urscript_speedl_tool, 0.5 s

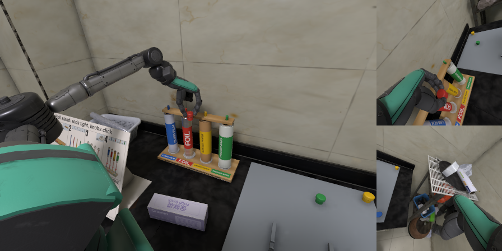R 467 234 -98, 0 100 0, 86 0 52, 11, tips 14 28 124, 15 65 125, 7 44 74, -10 41 66, -22 39 60. L -14 290 584, 1 100 -1, -91 0 -40, 19, tips 16 -30 125, 24 -63 125, 6 -64 125, -10 -42 56, -22 -42 51. Base. Head 51 28. Camera 1365, -3 51 86, 100 6 0

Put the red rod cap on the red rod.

speedl(in_tool([0.000, 0.000, 0.000, 0.00, 0.00, 0.00]), a=5) # right
rq_move(225) # right
set_thumb([0.000, 0.000, 0.000]) # right
set_index([0.000, 0.000, 0.000]) # right
set_middle([0.000, 0.000, 0.000]) # right
set_ring([0.000, 0.000, 0.000]) # right
set_little([0.000, 0.000, 0.000]) # right
speedl(in_tool([-0.142, -0.033, -0.049, 0.00, 0.00, -0.51]), a=5) # left
rq_move(245) # left
set_thumb([0.000, 0.000, 0.000]) # left
set_index([0.000, 0.000, 0.000]) # left
set_middle([0.000, 0.000, 0.000]) # left
set_ring([0.000, 0.000, 0.000]) # left
set_little([0.000, 0.000, 0.000]) # left
set_base([0.000, 0.000, 0.000])
set_head([0.00, 0.00])
